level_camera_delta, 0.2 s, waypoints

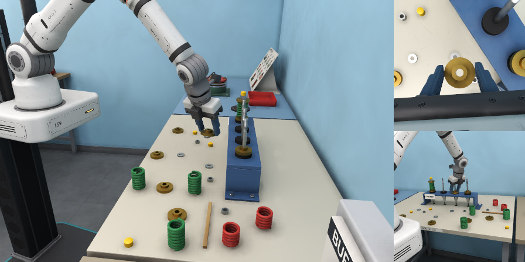R 42 350 867, 24 92 31, 81 -1 -59, 51. Base. Camera 507, 0 38 92, 100 -1 0

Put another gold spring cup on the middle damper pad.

R533451506503533495484 B500500500
